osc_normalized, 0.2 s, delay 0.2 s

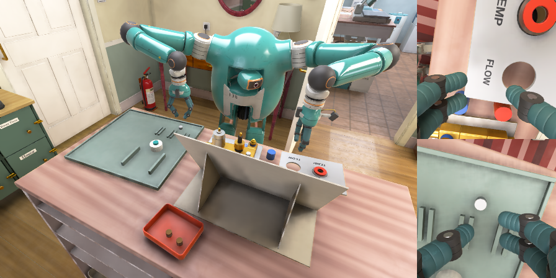R 359 -245 945, 0 0 -100, -13 99 0, 23, tips 0 -21 145, 12 19 147, -12 20 147. L 488 245 979, 0 0 -100, 100 0 0, 36, tips 0 27 145, 12 -26 146, -12 -26 147. Base. Camera 1174 78 1460, -78 -19 -60, -24 97 1

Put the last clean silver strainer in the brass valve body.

[-0.005, -0.004, -0.026, 0.004, 0.000, -0.003, 0.63, 0.000, 0.000, 0.000, 0.000, 0.000, 0.000, 0.000, 0.000, 0.000, 0.000, 0.000, 0.000, 0.000, 0.000, 0.000, 0.42, 0.000, 0.000, 0.000, 0.000, 0.000, 0.000, 0.000, 0.000, 0.000, 0.000, 0.000, 0.000]
